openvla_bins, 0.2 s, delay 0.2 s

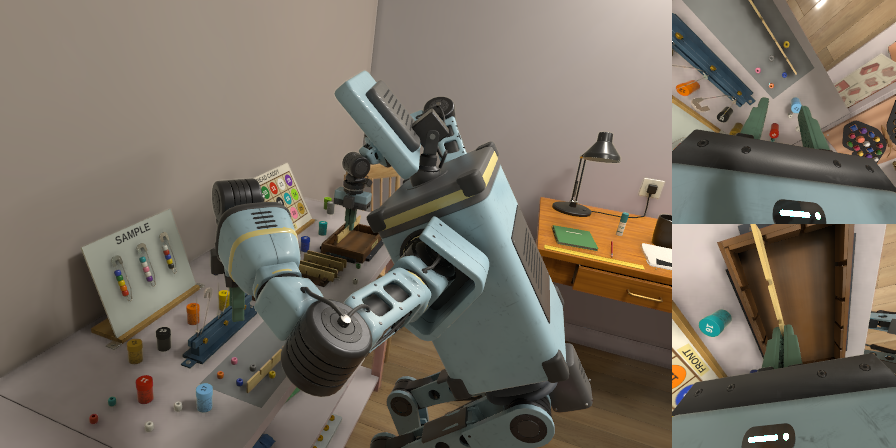R 45 7 1613, -9 92 39, 92 22 -31, 3. L -182 152 901, -8 92 38, 28 39 -88, 42. Base. Camera 677, 8 -92 -38

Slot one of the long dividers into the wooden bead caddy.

127 131 129 128 128 128 0 128 128 128 128 128 128 98 128 128 128
